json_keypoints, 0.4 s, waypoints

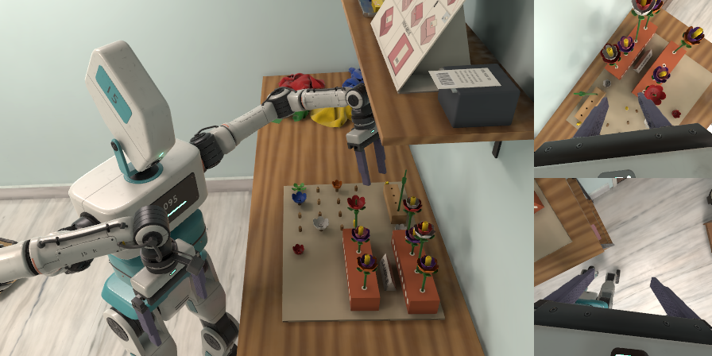R 384 -217 341, 0 0 -100, 0 -100 0, 128. L 480 519 263, 27 -5 -96, -19 -98 0, 68. Base. Camera 945 -559 1164, -50 61 -61, 80 59 -8
{"right": {"points": [383.5, -217.0, 460.6, 383.8, -142.9, 340.6, 383.5, -290.9, 340.5]}, "left": {"points": [447.7, 525.2, 378.3, 471.8, 475.3, 263.1, 488.1, 561.9, 262.7]}, "base": [0.0, 0.0, 0.000]}

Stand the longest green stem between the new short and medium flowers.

{"right": {"points": [383.4, -216.9, 460.6, 383.7, -142.9, 340.6, 383.4, -290.9, 340.6]}, "left": {"points": [444.9, 616.4, 364.4, 490.1, 584.0, 255.4, 498.8, 631.3, 255.5]}}
